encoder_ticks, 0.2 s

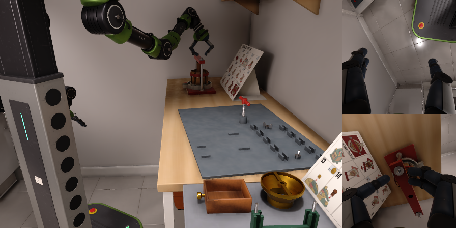R joints 1 60 61 -41 -104 -124, 754 -311 1113, -2 -2 -100, -28 96 -2, 34, tips 0 -26 130, 12 25 131, -12 25 131. L joints 0 -43 129 0 -108 0, 191 221 746, 30 0 -95, -95 0 -30, 126, tips 0 75 145, 12 -74 147, -12 -74 147. Torso joints 601. Base. Camera -656 -933 1339, 80 48 -36, 50 -86 -4
2065,2734,2743,1587,867,633,34,0,-26,130,12,25,131,-12,25,131,2045,1558,3514,2047,815,2050,126,0,75,145,12,-74,147,-12,-74,147,601,0,0,2048

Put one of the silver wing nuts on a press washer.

2064,2734,2743,1587,867,633,50,0,-40,140,12,38,141,-12,38,141,2045,1558,3514,2047,815,2050,126,0,75,145,12,-74,147,-12,-74,147,601,0,0,2048
